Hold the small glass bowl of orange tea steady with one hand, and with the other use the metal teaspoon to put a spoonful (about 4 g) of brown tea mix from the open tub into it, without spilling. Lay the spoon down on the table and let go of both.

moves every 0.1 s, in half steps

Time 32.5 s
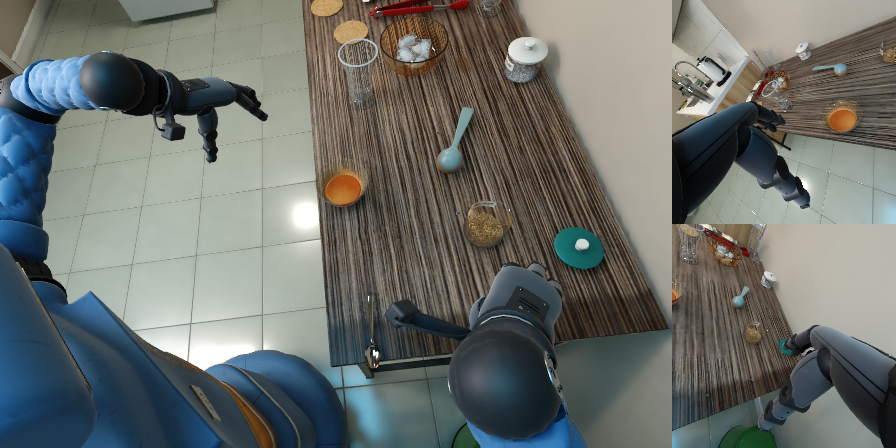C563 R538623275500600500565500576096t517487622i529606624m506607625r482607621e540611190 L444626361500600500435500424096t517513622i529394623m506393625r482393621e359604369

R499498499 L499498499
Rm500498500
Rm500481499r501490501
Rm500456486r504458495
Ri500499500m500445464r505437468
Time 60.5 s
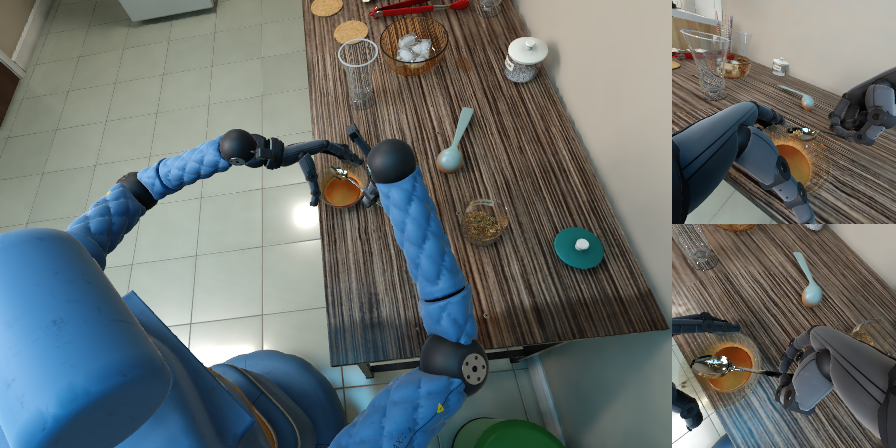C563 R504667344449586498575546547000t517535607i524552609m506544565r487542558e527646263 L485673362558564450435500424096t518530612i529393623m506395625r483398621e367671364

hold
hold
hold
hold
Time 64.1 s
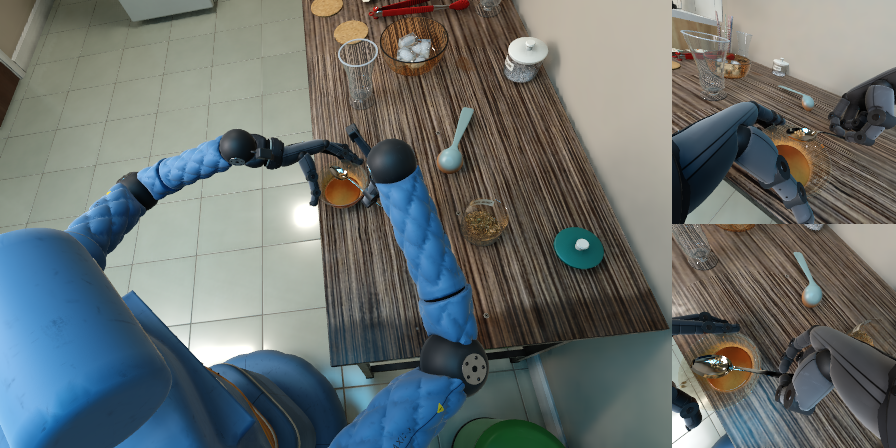C563 R504668344449586498575546547000t517535607i524552609m506544565r487542558e527646263 L485673362559564450435500424096t518530611i529393623m506395625r483399621e367671364

hold
hold
hold
hold
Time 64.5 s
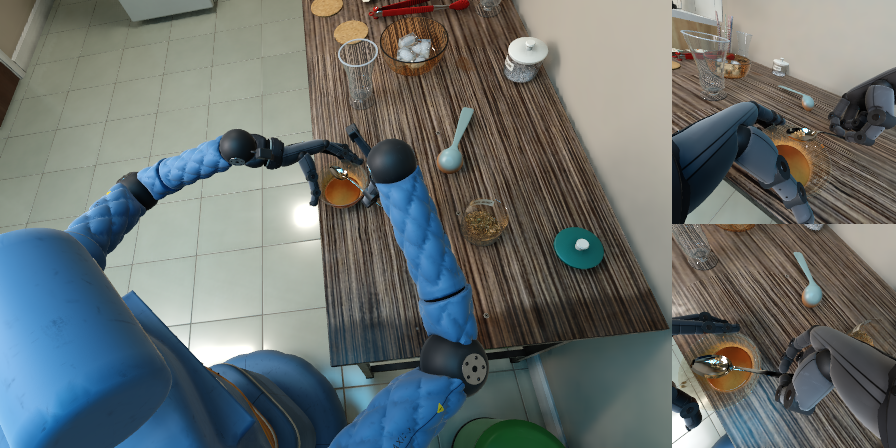C563 R504668344449586498575546547000t517535607i524552609m506544565r487542558e527646263 L485673362559564450435500424096t518530611i529393623m506395625r483399621e367671364

R500494500508500486500
R500492500514500473500
R500490500517498470500
R501492501519498468500
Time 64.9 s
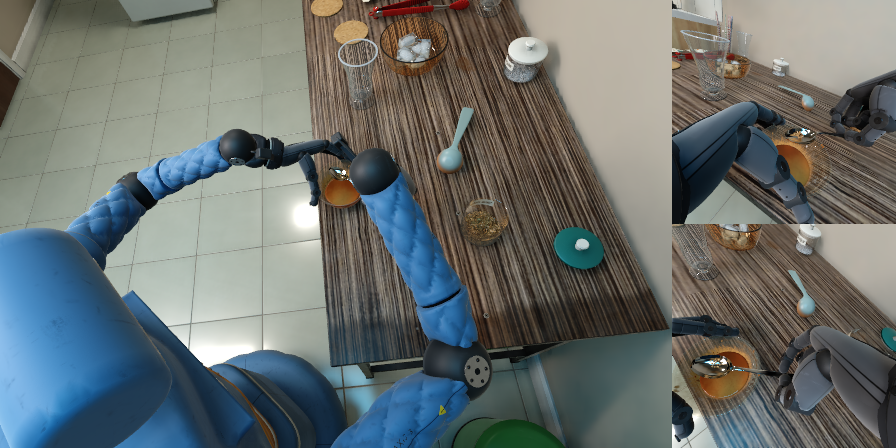C563 R505667345463593506581529551000t517535607i524552609m506544565r487542558e528645261 L485673362559564450435500424096t518530611i529393623m506395625r483399621e367671364

R503492500519498468500
R500492500517498470500
R500492500517498470500
R500492500519498468500
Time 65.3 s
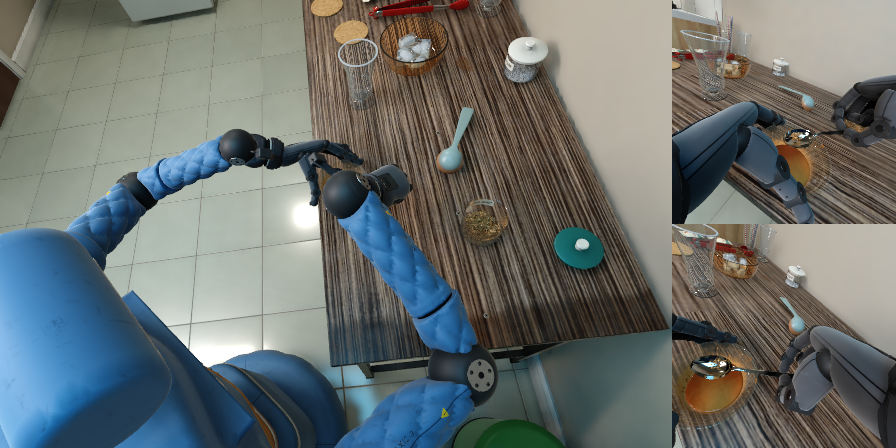C563 R506666346487597519584501554000t517535607i524552609m506544565r487542558e530645259 L485673362559564450435500424096t518530611i529393623m506395625r483399621e367671364

R500490500517496467500
R499490501516494468500e504492496
R499488501513494468500
R497484500513494468500 Lt499495503
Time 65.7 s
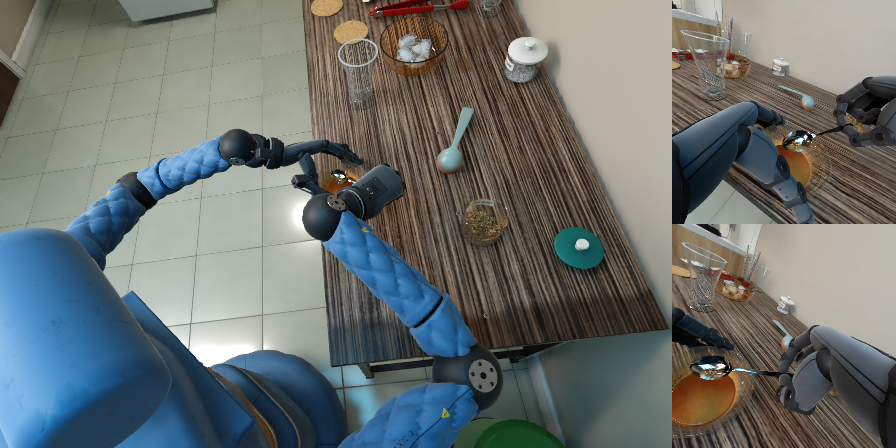C563 R507664347510594531579473556000t517535607i524551609m506544565r487542558e531644258 L485673362558564450435500424096t518530611i529394623m506395625r483399621e367671363

R494486500513492468500
R496486502511492467500
R496484502511492467500
R496484502513490468500e504488498
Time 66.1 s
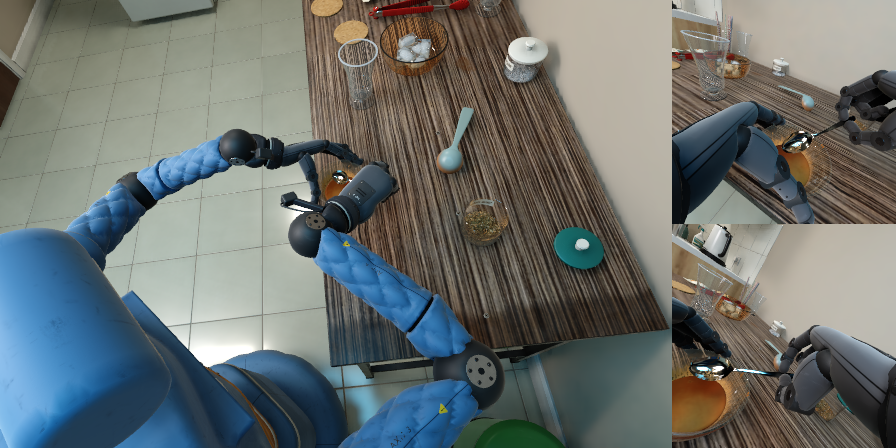C563 R507660348531586541565449557000t517535607i524551609m506544565r487542558e531642259 L485673362558564450435500424096t518529611i529393623m506395625r483399621e367671363

R496484502513488468500
R493482502511488467500
R492482503510486468500
R492484503512486470500
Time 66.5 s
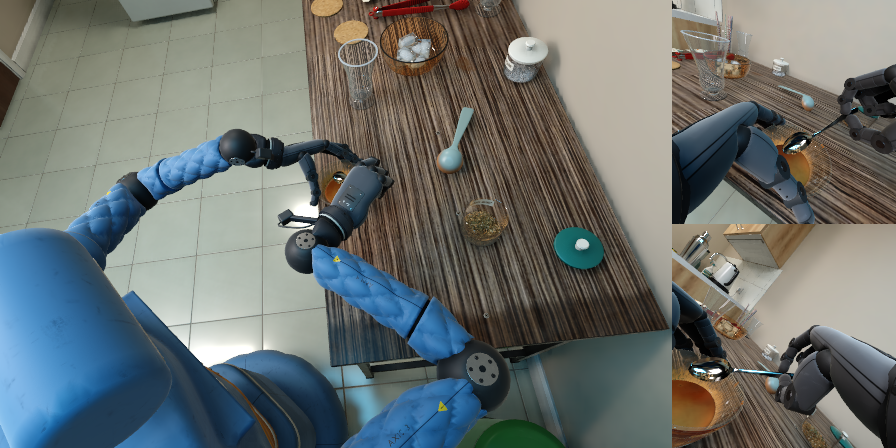C563 R506657349546572553544430556000t517535607i524551609m506544565r487542558e532640258 L485673362558564450435500424096t518529611i529393623m506395625r483399621e367671364

R494484503510486471500
R496484502507488474500e507486493
R500484497505492483500
R508484491501500493500
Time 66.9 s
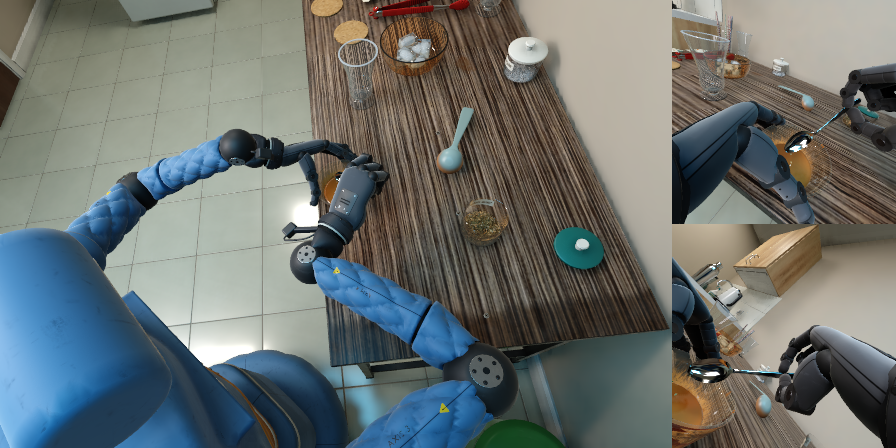C563 R505653350553559561525420555000t516535607i524551609m506544565r487542558e533637256 L485673362558564450435500424096t518529611i529393623m506395625r483399621e367671364

R526476478494510500500
R543466466487520505500
R549466461482526508500e508470488
R548472466481528509500e504470496
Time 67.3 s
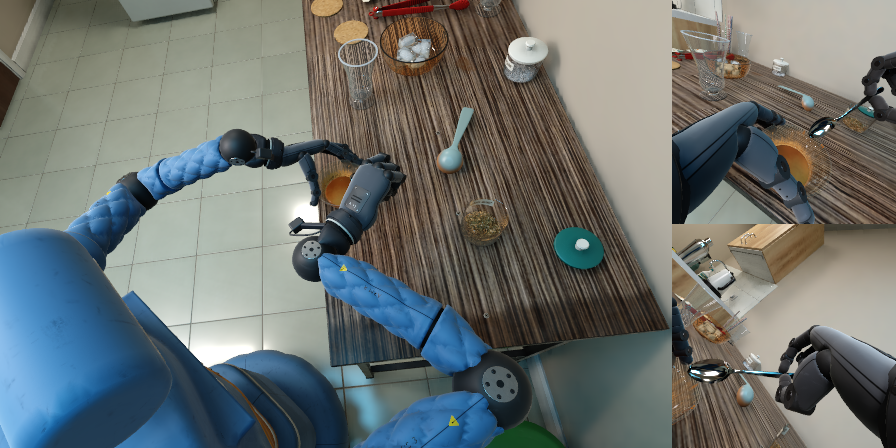C563 R514648344559565548535426558000t516535607i524551609m506544565r487542558e536633253 L485673362558564450435500424096t518529611i529393623m506395625r483399621e367671364

R545478469481530509500e500478500
R544484470481530509500e497482503
R543484471481530509500e497484506
R543486471481530509500e496486507
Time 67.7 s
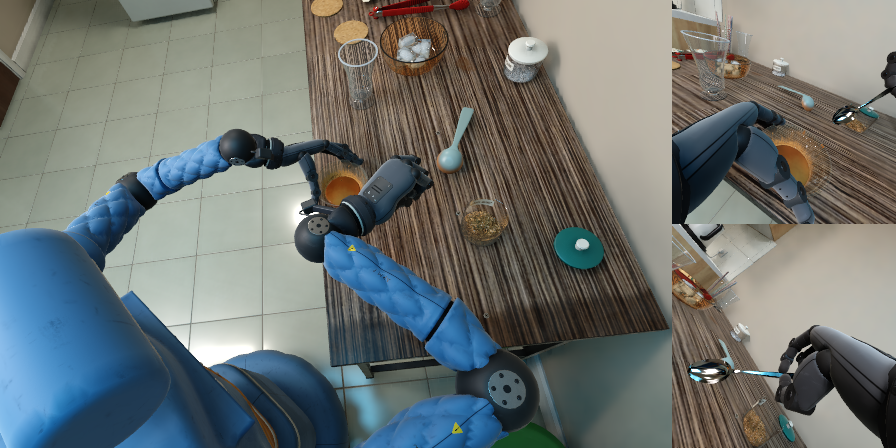C563 R524644337562575524553438558000t516535607i524551609m506544565r487542558e535628253 L485673362559564450435500424096t518529612i529393623m506395625r483399621e367671363

R543486471482530508500e496486507
R543486471482530508500e495480509
R543488471481530509500e494458503
R544486473482530511500e490436502
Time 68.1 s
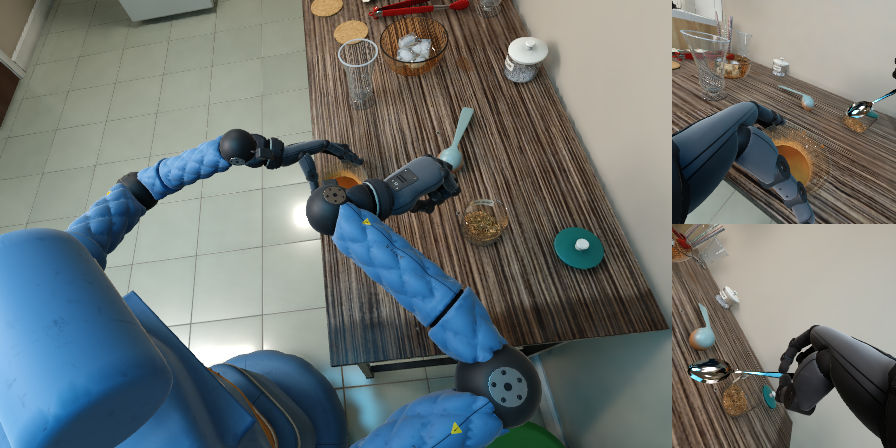C563 R534643330559580498569450552000t517535607i524551609m506544565r487542558e535622254 L485673362558564450435500424096t518529611i529394623m506395625r483399621e367671364

R547488473483530509500e489436500
R549494474481530509500e487448502
R551494474481528509500e486460506
R553494475481528509500e485470510
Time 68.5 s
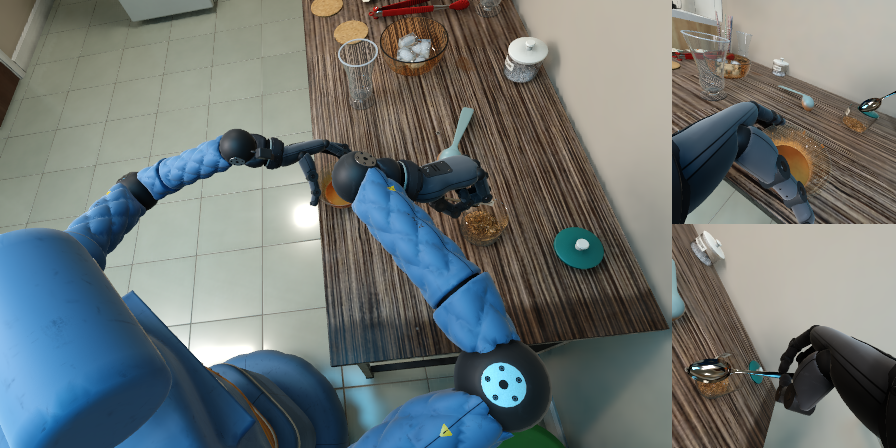C563 R545641324550582473583462541000t517535607i524551609m506544565r487542558e532609254 L485673362558564450435500424096t518529612i529394623m506395625r483399621e367671364

R553496475481528509500e485480513
R553498475483528509500e485486516
R554500474483530509500e482490522
R554504477481530509500e478498526
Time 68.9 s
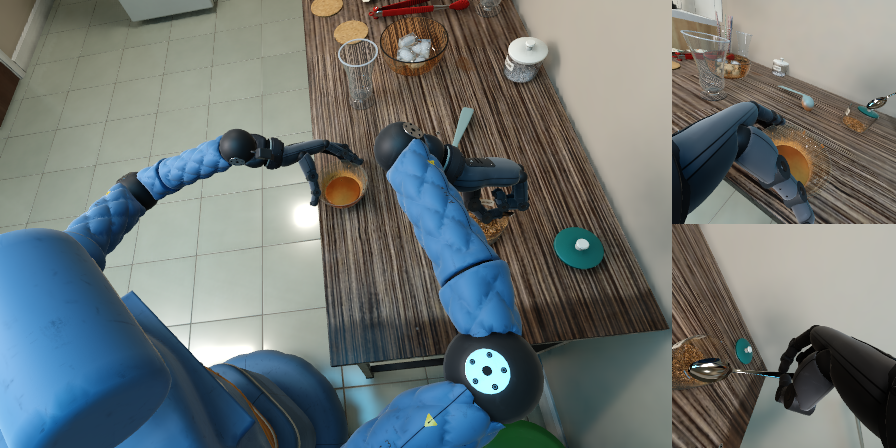C563 R557641318535580451593474525000t517535607i524551609m506544565r487542558e529605257 L485673362558564450435500424096t518529612i529394623m506395625r483399621e367671364

R557512479481528509500e475506536
R554518479482526508500e473516541
R532510486489516503500
hold
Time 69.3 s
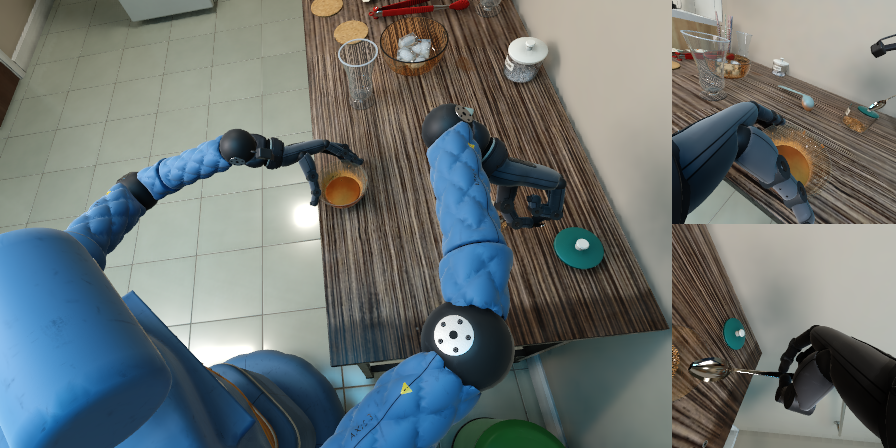C563 R567644314521574436598482510000t517535607i524551609m506544565r487542558e524607263 L485673362558564450435500424096t518529611i529394623m506395625r483399621e367671364

hold
R500498497
R500502500499500499500
R496522507488504492500
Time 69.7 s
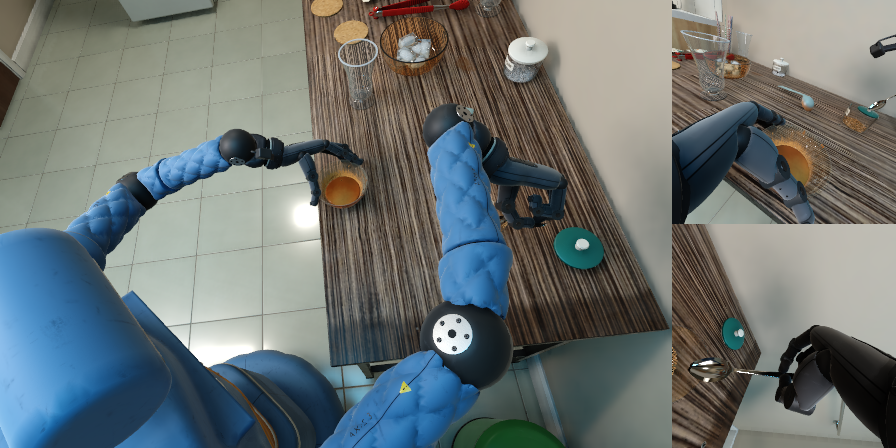C563 R568644314521574436598481510000t517535607i524551609m506544565r487542558e524607264 L485673362558564450435500424096t518529612i529394623m506395625r483399621e367671364

R494540516480508487500
R492542514478508488500
R495534509483506489500
R497526503490504493500
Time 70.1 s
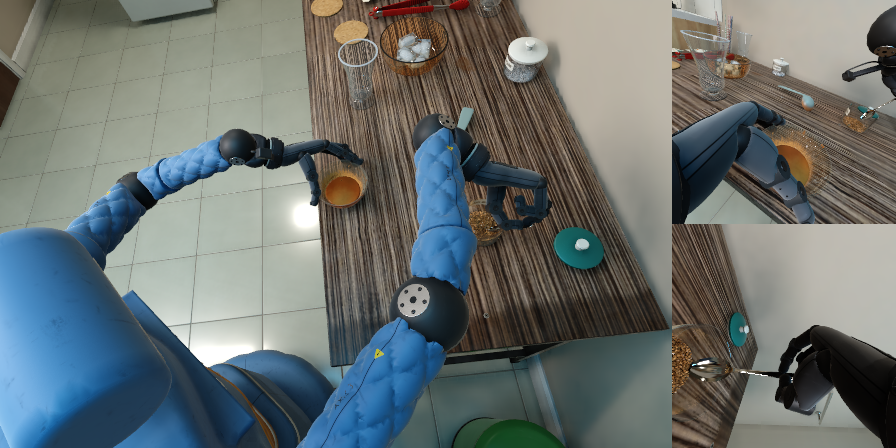C563 R567653317523561424596474508000t517535607i524551609m506544565r487542558e516617275 L485673362558564450435500424096t518529612i529394623m506395625r483399621e367671364

R497520497
R500516494504498501500
R501514493509498502500
R502510491512500505500
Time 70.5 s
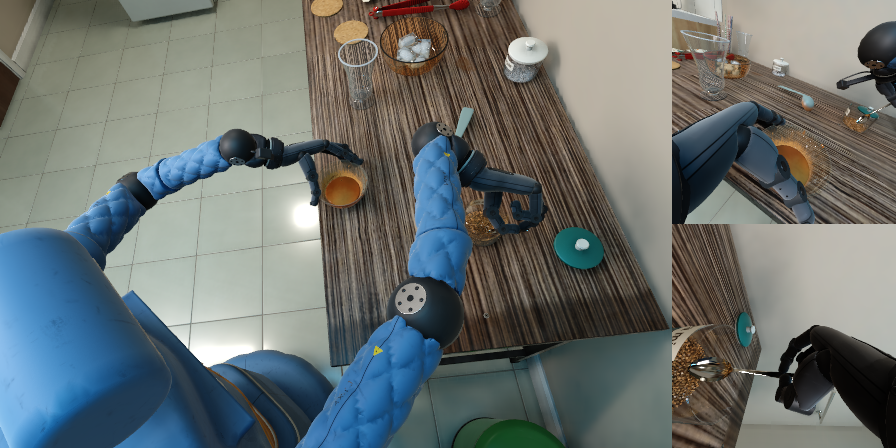C563 R567657317523562425596474507000t517535607i524551609m506544565r487542558e517619274 L485673362558564450435500424096t518529612i529394623m506395625r483399621e367671364

R502508491514500508500
R502506491516500509500t503504498i500497498
R502506491516500509500
R501506493516500506500
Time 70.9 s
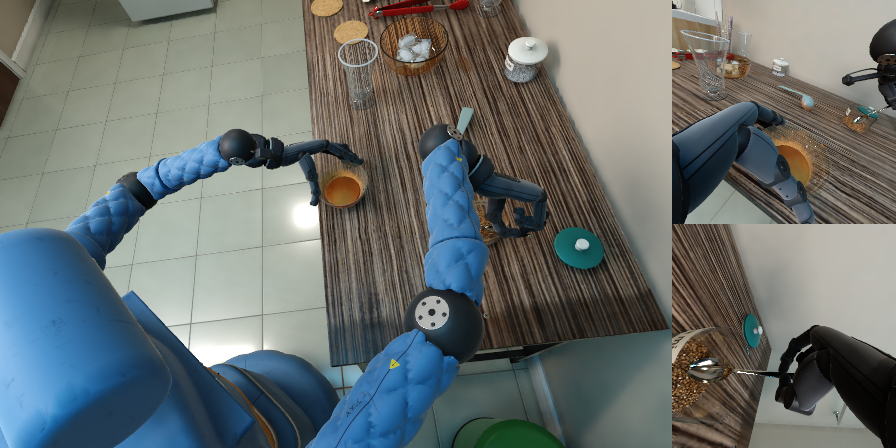C563 R567660316518571433598479505000t517535607i524552609m506544565r487542558e522618270 L485673362558564450435500424096t518529612i529394623m506395625r483399621e367671364

R500508492516502506500
R500508494516502509500e511496488
R500508497516500509500
R499510499514500508500
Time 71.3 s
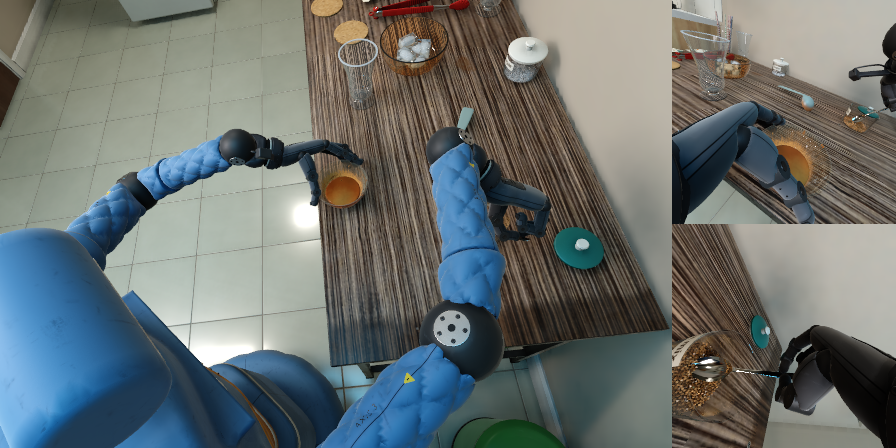C563 R567662316513580442599485502000t517535607i524552609m506544565r487542558e526616265 L485673362558564450435500424096t518529612i529394623m506395625r483399621e367671364

R497510497514500508500
R494510500513500507500
R494508503513500507500
R494510503513500507500
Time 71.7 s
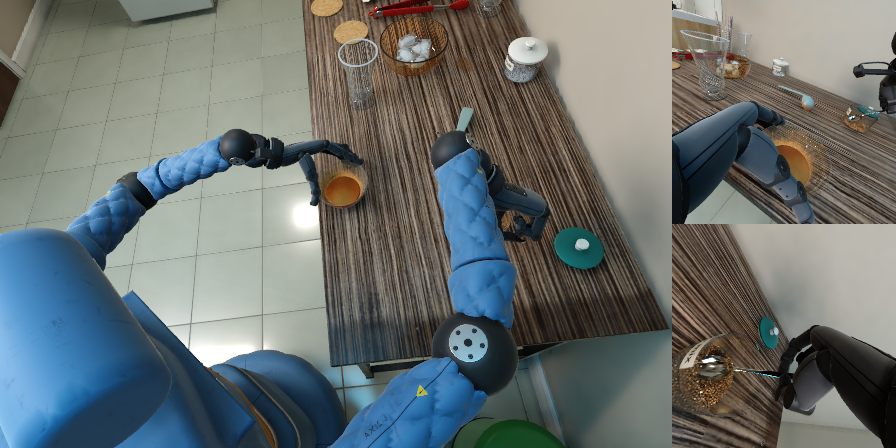C563 R566665317509586450600491501000t517535607i524552609m506544565r487542558e528616262 L485673362558564450435500424096t518529612i529394623m506395625r483399621e367671364

R496508502513500507500
R499506499513500507500
R501502493513500507500
R501500490516500506500
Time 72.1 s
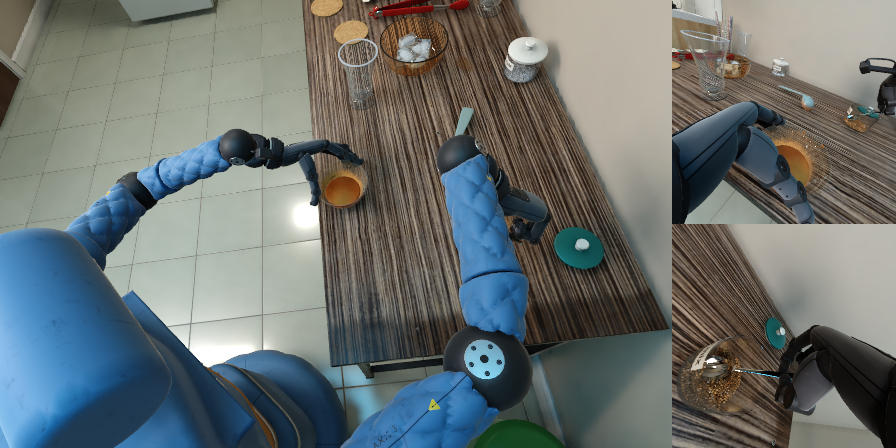C563 R566667317504591459600496500000t517535607i524552609m506544565r487542558e532617258 L485673362558564450435500424096t518529612i529394623m506395625r483399621e367671364

R501500490516500506500
R504500490514500508500 Lt497495503i500504501
R504498490516500509500
R502500489519500509500
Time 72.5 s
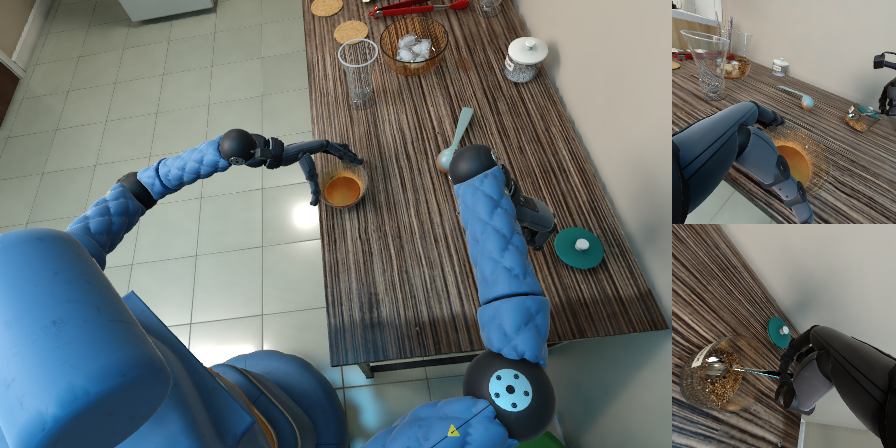C563 R567667316498596471600502500000t517535607i524552609m506544565r487542558e536617250 L485672362559564450435500424096t517529612i529394623m506395625r483399621e367671364

R502500489522500509500
R504502490523500510500
R504504490523500513500e517508461
R504506490526500513500e517508458
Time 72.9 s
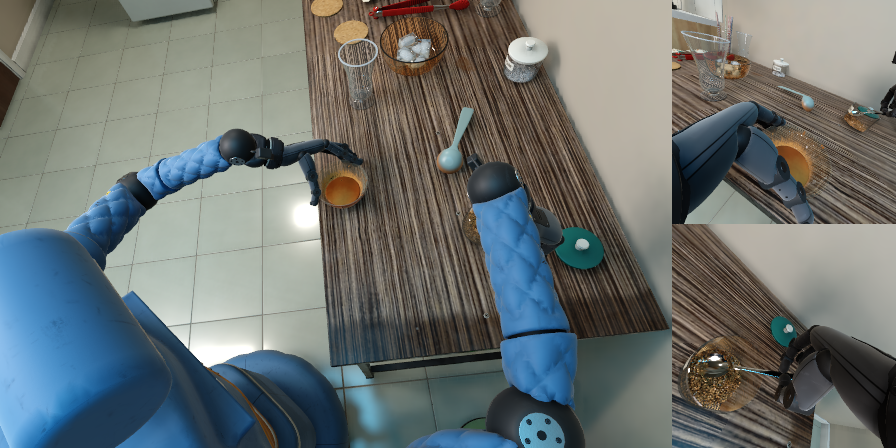C563 R567668314490599487599510501000t517535607i524552608m506544565r487542558e541618241 L485672362559564450435501424096t517529612i529395624m506395625r483399621e367671364

R504504490529500513500
R504500487530500514500
R505496486530500517500
R509488487529494516500
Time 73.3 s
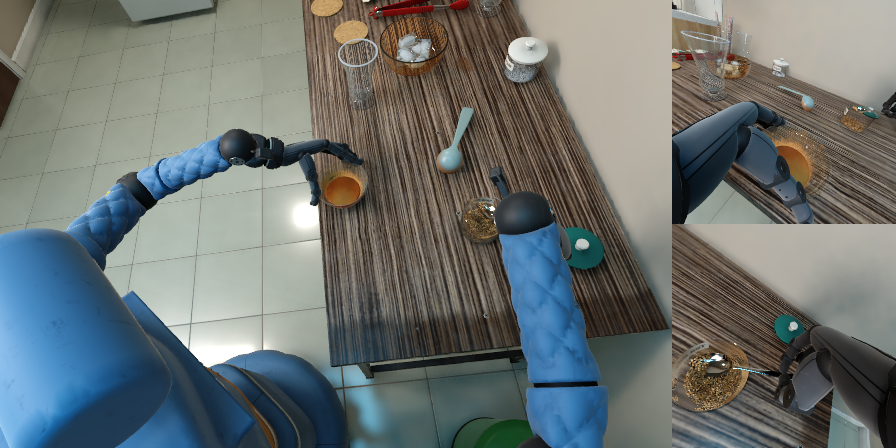C563 R568669313478597510598521505000t518535607i524552609m506544565r487542558e545622228 L485672362559564450435501424096t517529612i529395624m506395625r483399621e367671364

R511482491525486515500 Lt499495503i500503501
R500480503519482512500
R485482516514482508500
R467486524510484504500
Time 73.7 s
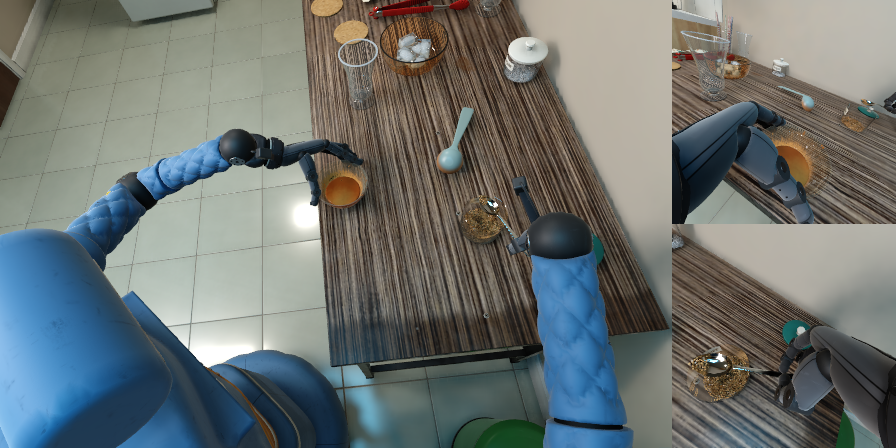C563 R568666314468592521594528520000t518535607i524552609m506544565r487542558e546624221 L485672362559564450435501424096t517529612i529395624m506395625r483399621e367671364

R453488527507486504500
R443488532503486503500e497494524
R438490535501486501500
R433492537501488501500
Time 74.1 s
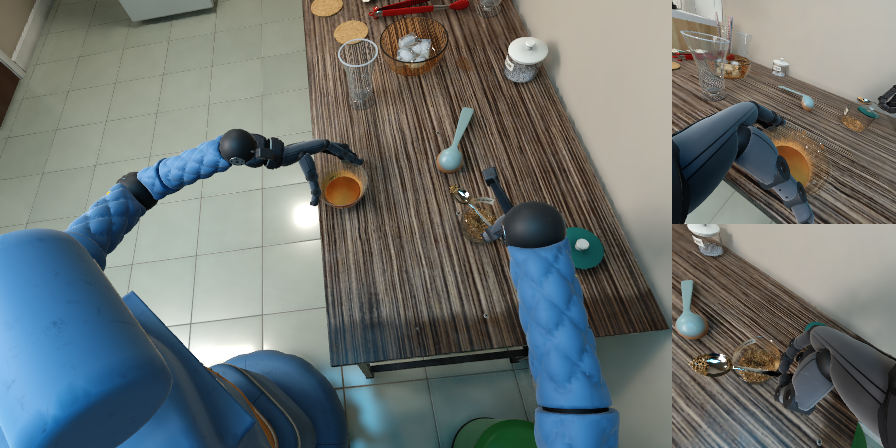C563 R556663321464591520590529531000t518535607i524552609m506544565r487542558e545623225 L485672362559564450435500424096t517529612i529394624m506395625r483399621e367671364

R432494535500488500500
R428494537500488500500
R426498538500488500500e489494544
R426502538500488500500
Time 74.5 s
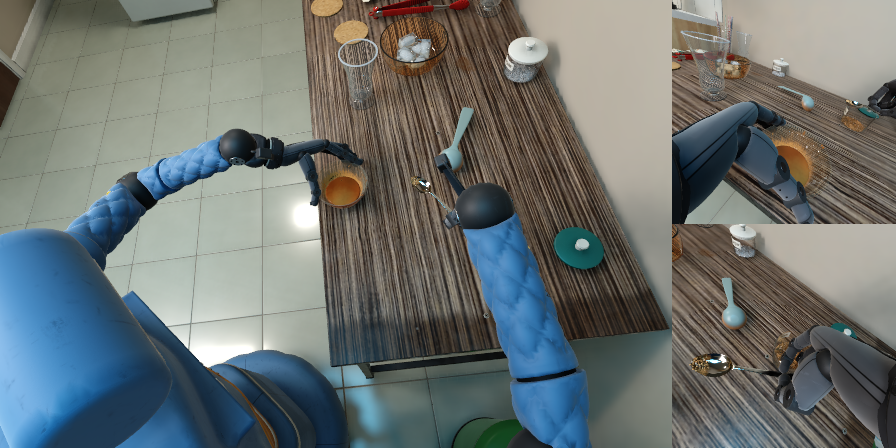C563 R540663329462591516587529540000t518535607i524552609m506544565r487542558e544622233 L485672362559564450435500424096t517529612i529395624m506395625r483399621e367671364

R429504538500488500500
R429508538500488500500
R428510537501488501500
R428510537500488500500
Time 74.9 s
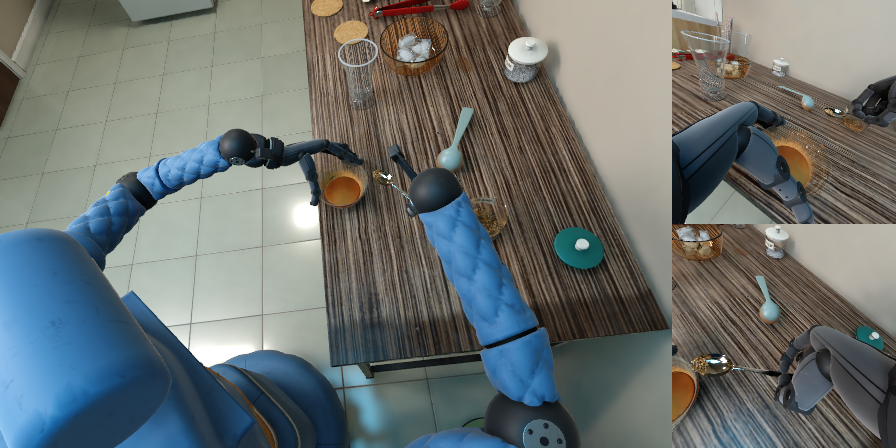C563 R526665337461591513583530546000t518535607i524552609m506544565r487542558e540623243 L485672362559564450435501424096t517529612i529394624m506395625r483399621e367671363

R428508540500488500500e477498555
R425506540501488499500
R429502535500490497500
R457500520499494499500
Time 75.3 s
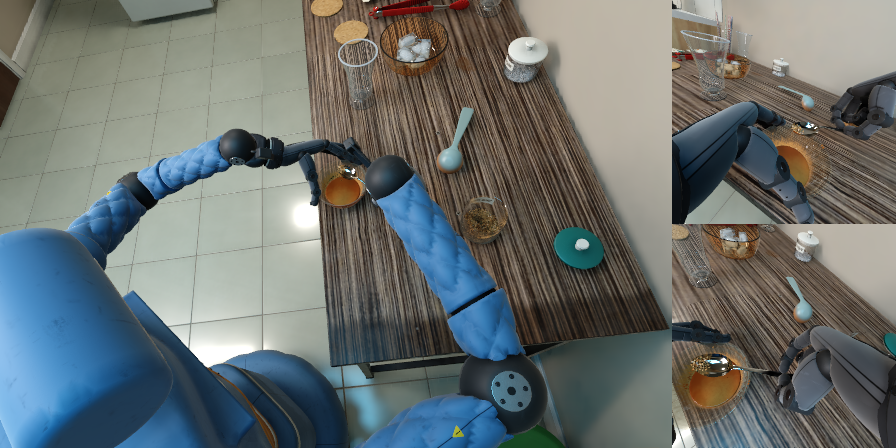C563 R508667346461592508579529555000t518535607i524552609m506544565r487542558e535622254 L485672362559564450435500424096t518529612i529394624m506395625r483399621e367671364

R486498506
hold
hold
hold
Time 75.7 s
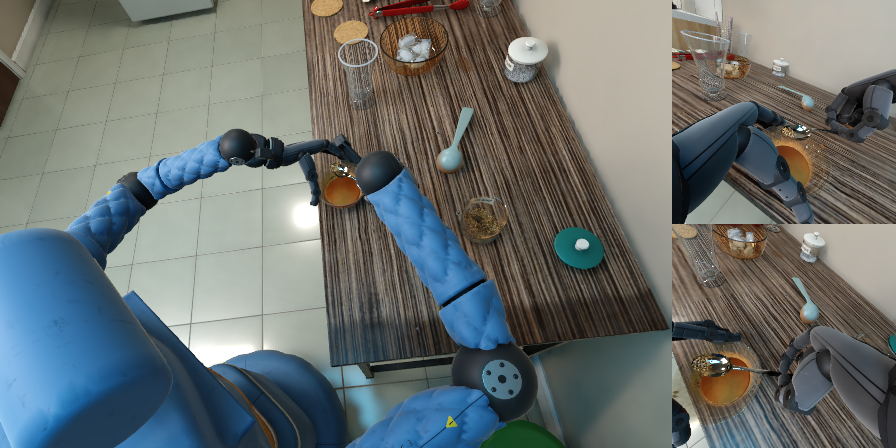C563 R506667347461592508578529555000t518535607i524552609m506544565r487542558e534622256 L485672362559564450435500424096t518529612i529394624m506395625r483399621e367671364

hold
R500490497504496484500
R500484497507494469500
R499482499507494466500
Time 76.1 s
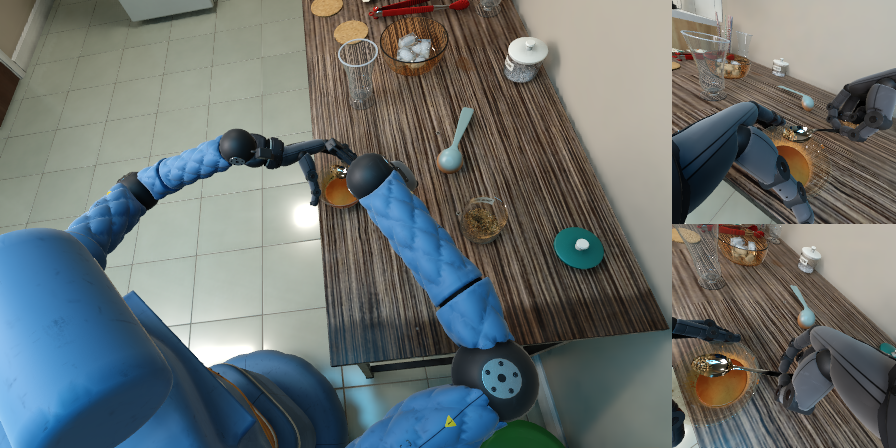C563 R506666347472595509580518558000t518535607i524552609m506544565r487542558e533620256 L485672362559564450435500424096t518529612i529394624m506395625r483399621e367671364

R500484500507494466500
R500484500509492464500
R497482500507492466500e488476510
R496482502507492466500
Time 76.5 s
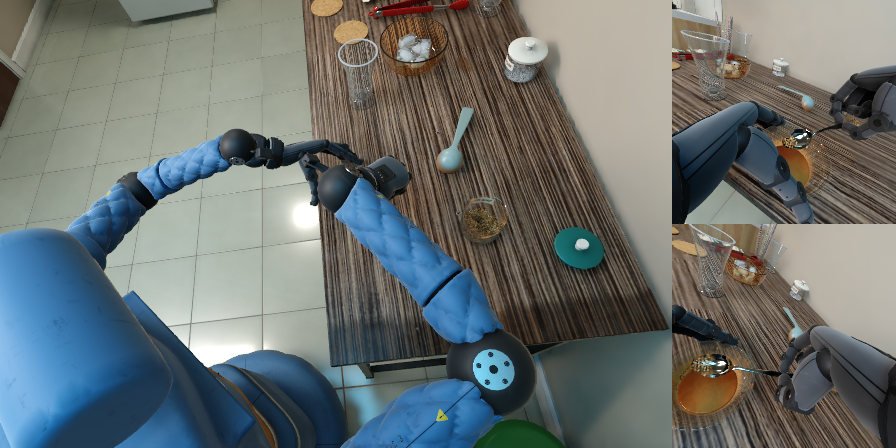C563 R507663348497599514578493563000t518535607i524552609m506544565r487542558e531615258 L485672362559564450435500424096t518529612i529394624m506395625r483399621e367671364

R493480502507492466500
R493482502507492466500
R493480502507490466500
R493480502507490466500
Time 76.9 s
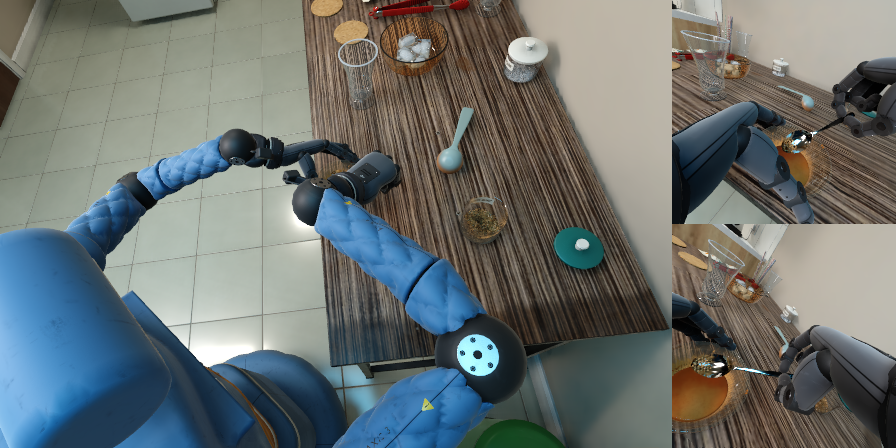C563 R507659349522595521568470567000t518535607i524552609m506544565r487542558e528611260 L485672362559564450435500424096t518529612i529394624m506395625r483399621e367671364

R493482505506490467500
R490482505506488467500e481480515
R490480505504486466500
R487480505503486467500
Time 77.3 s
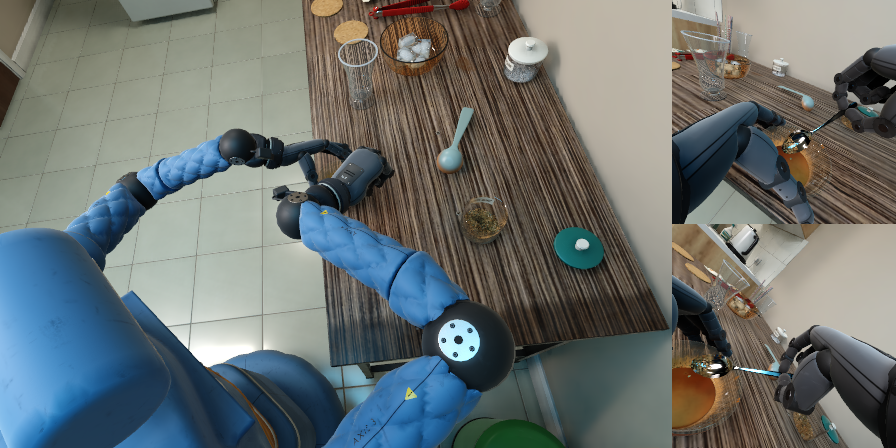C563 R506655351544585528551451570000t518535607i524552608m506544565r487542558e524606263 L485672362559564450435500424096t518529612i529394624m506395625r483399621e367671363

R487482505503484470500 Lt500496502
R486480506504482469500
R489480506504484469500
R490484505502486474500
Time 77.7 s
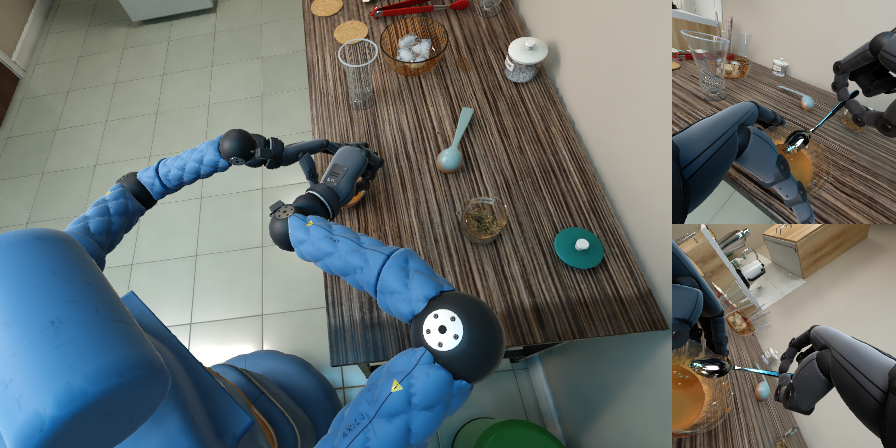C563 R503651353559572537528439574000t518535607i524552608m506544565r487542558e521603265 L485673362559564450435501424096t518529612i529394624m506395625r483399621e367671363

R493484502501490479500
R507478495498496487500e500482492
R524474489496500496500e506480481
R550464478490506502500e520474464
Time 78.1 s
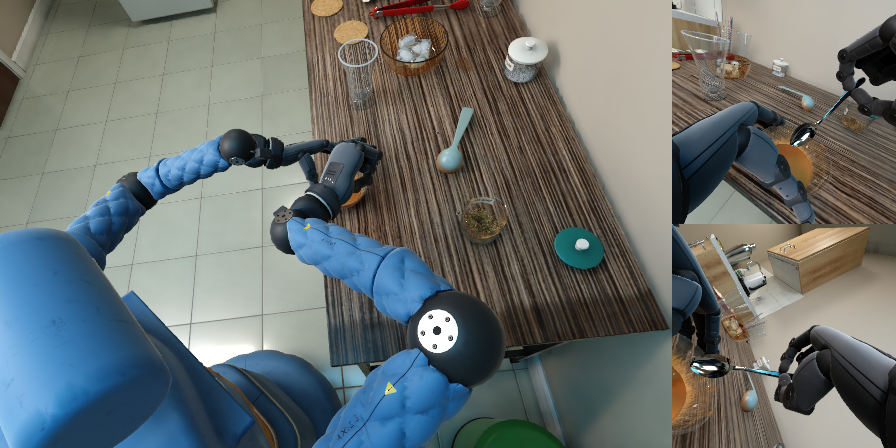C563 R505646352564566539519437576000t518535607i524552608m506544565r487542558e521599263 L485673362559564450435501424096t519529612i529394624m506395625r483399621e367671364

R571458470485512505500e526474451 Lt498496503e503504497
R587464468482516505500e524478451
R594476469478520504500
R598480468476520505500
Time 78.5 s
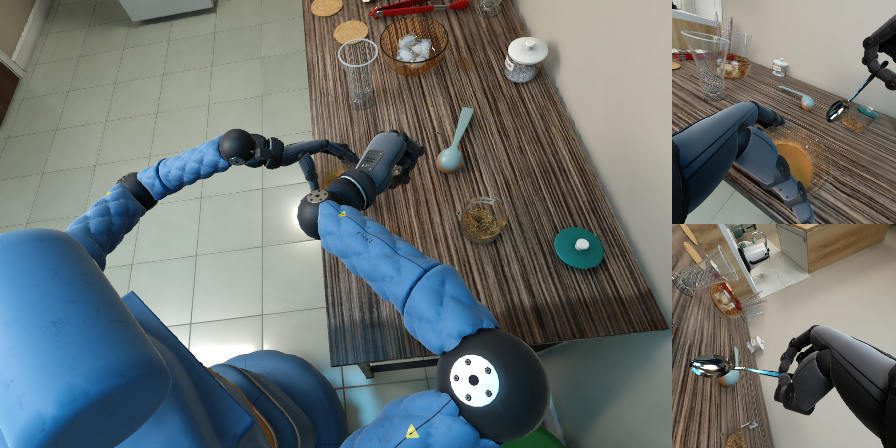C563 R524640346566572521530449581000t518535607i524552608m506544565r487542558e526593252 L485673362559564450435501424096t518529612i529394624m506395625r483399621e367671363

R598484468475520507500
R598490468476520505500e510496477
R598494468478518504500e508498483
R599500469478518504500e510508490
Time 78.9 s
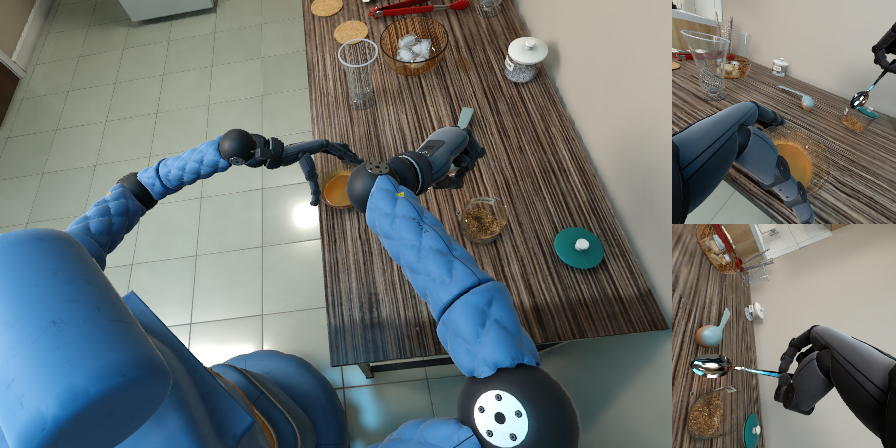C563 R546638339565576497543466584000t518535607i524552608m506544565r487542558e530592245 L485673362559564450435501424096t518529612i529394624m506395625r483399621e368671364

R599506469479518505500e508512497
R594510469480516504500
R588512470482514502500
R581522474485514502500
